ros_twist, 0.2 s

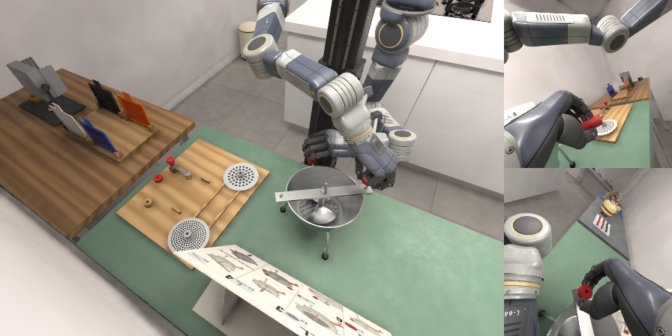R 444 323 190, 0 0 -100, -2 100 0, 22, tips 16 27 124, 24 64 125, 6 63 125, -10 43 56, -22 42 51. L 388 136 144, 23 -71 -66, -52 49 -70, 18, tips 15 -31 124, 21 -63 125, 4 -64 125, -12 -63 122, -28 -61 109. Base. Camera 916 357 710, -49 -43 -76, -60 80 -5

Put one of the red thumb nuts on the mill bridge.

right_twist: {linear: {x: 0.013, y: 0.009, z: -0.009}, angular: {x: 0.00, y: 0.00, z: 0.00}}
right_gripper: {position: 0.007}
right_thumb: {thumb_x: 0.000, thumb_y: 0.000, thumb_z: 0.000}
right_index: {index_x: 0.000, index_y: 0.000, index_z: 0.000}
right_middle: {middle_x: 0.000, middle_y: 0.000, middle_z: 0.000}
right_ring: {ring_x: 0.000, ring_y: 0.000, ring_z: 0.000}
right_little: {little_x: 0.000, little_y: 0.000, little_z: 0.000}
left_twist: {linear: {x: 0.000, y: 0.000, z: 0.000}, angular: {x: 0.00, y: 0.00, z: 0.00}}
left_gripper: {position: 0.003}
left_thumb: {thumb_x: 0.000, thumb_y: 0.000, thumb_z: 0.000}
left_index: {index_x: 0.000, index_y: 0.000, index_z: 0.000}
left_middle: {middle_x: 0.000, middle_y: 0.000, middle_z: 0.000}
left_ring: {ring_x: 0.000, ring_y: 0.000, ring_z: 0.000}
left_little: {little_x: 0.000, little_y: 0.000, little_z: 0.000}
cmd_vel: {linear: {x: 0.000, y: 0.000}, angular: {z: 0.00}}
